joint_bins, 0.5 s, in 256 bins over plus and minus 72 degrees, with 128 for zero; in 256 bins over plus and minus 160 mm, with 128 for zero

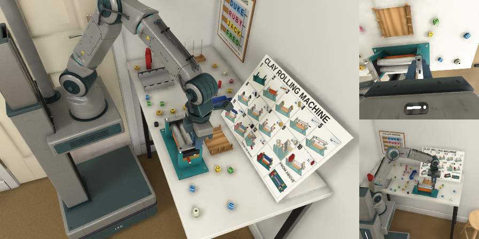R joints 39 31 -30 90 16 64 -64, 327 -466 121, 0 0 -100, -15 -99 0, 15. Torso joints 430. Camera 24 -932 796, 32 62 -72, 89 -46 0

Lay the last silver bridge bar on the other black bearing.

128 129 129 129 129 125 127 0 128
